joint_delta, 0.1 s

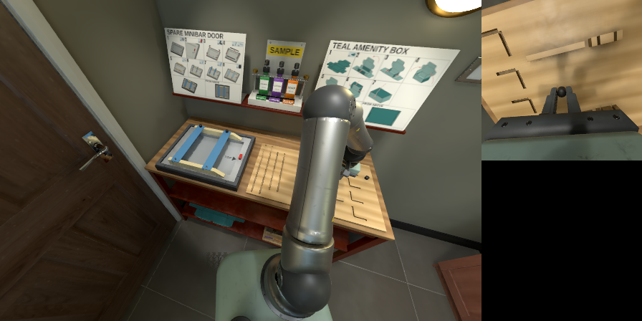R joints 7 41 -45 108 39 47 -42, 418 -323 64, 0 0 -100, 49 87 0, 17. Torso joints 469. Base. Camera 10 145 697, 65 -4 -75, -6 -100 0

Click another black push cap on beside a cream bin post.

R413456461534477513552483 B500500500
